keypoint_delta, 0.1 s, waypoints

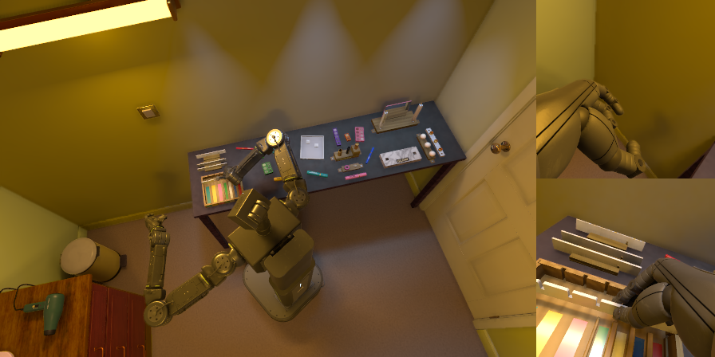R -374 1537 808, -40 91 -5, -5 4 100, 0, tips 12 33 105, 20 43 106, 5 46 106, -9 36 47, -18 35 43. L -646 1364 528, 12 64 76, 99 0 -15, 24, tips 13 -14 91, 13 -65 92, 5 -36 62, -8 -34 55, -18 -33 50. Base. Camera 1586, -8 89 45, 100 8 0

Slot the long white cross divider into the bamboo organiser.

R500505504501499494501500493t503513495i499496498m500494497r500500500l500500500 L499500500505500499496501501t500500500i500499500m500500500r500500500l500500500 B500500500
